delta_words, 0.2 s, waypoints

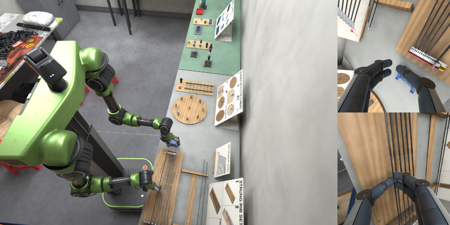R -119 1318 273, 48 87 -12, 84 -50 -21, 0, tips 0 -8 146, 12 8 147, -12 9 147. L 10 1281 576, 54 84 -10, -84 52 -18, 8, tips 0 13 145, 12 -12 146, -12 -12 146. Base. Camera 2178, -3 83 55, 100 3 0

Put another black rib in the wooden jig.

R right 2 down 4 near 5 cw 1t500506498i500495498m500496499 L right 0 open 1t500501501i500500500m500500500 B500500500
